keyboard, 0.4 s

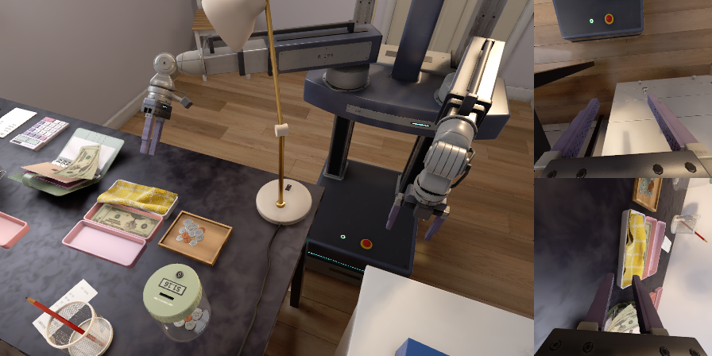R -346 604 674, -24 68 -69, -23 -73 -64, 30. L 334 680 449, 0 100 0, 93 0 -38, 80. Camera 1443, -2 73 68, 100 2 0

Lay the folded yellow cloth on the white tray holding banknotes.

-
